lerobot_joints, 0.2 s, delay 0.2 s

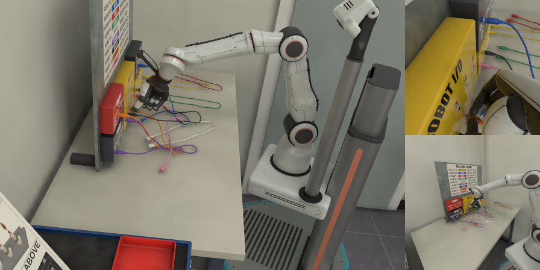R joints -27 12 97 -39 58 107, 666 260 68, 33 52 -79, 35 -84 -41, 0, tips 23 52 155, 26 79 157, 10 65 88, -15 62 79, -32 59 72. Torso joints 310. Base. Camera -102 1474 918, 30 -78 -55, -90 -42 11
{"j1.pos": -27.4, "j2.pos": 12.2, "j3.pos": 97.0, "j4.pos": -38.9, "j5.pos": 58.4, "j6.pos": 106.8, "grip.pos": 0, "thumb_x.pos": 22.7, "thumb_y.pos": 52.2, "thumb_z.pos": 155.0, "index_x.pos": 25.8, "index_y.pos": 79.4, "index_z.pos": 157.2, "middle_x.pos": 9.5, "middle_y.pos": 64.5, "middle_z.pos": 88.4, "ring_x.pos": -14.8, "ring_y.pos": 61.7, "ring_z.pos": 79.1, "little_x.pos": -31.5, "little_y.pos": 59.4, "little_z.pos": 72.1, "t1.pos": 310.2, "forward.pos": 0.0, "left.pos": 0.0, "turn_left.pos": 0.0}

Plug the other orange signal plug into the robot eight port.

{"j1.pos": -27.5, "j2.pos": 13.1, "j3.pos": 95.5, "j4.pos": -38.9, "j5.pos": 58.4, "j6.pos": 106.6, "grip.pos": 0, "thumb_x.pos": 27.7, "thumb_y.pos": 75.2, "thumb_z.pos": 142.0, "index_x.pos": 30.8, "index_y.pos": 56.4, "index_z.pos": 143.2, "middle_x.pos": 9.5, "middle_y.pos": 64.6, "middle_z.pos": 88.3, "ring_x.pos": -14.3, "ring_y.pos": 61.4, "ring_z.pos": 79.3, "little_x.pos": -31.2, "little_y.pos": 59.4, "little_z.pos": 72.7, "t1.pos": 310.3, "forward.pos": 0.0, "left.pos": 0.0, "turn_left.pos": 0.0}
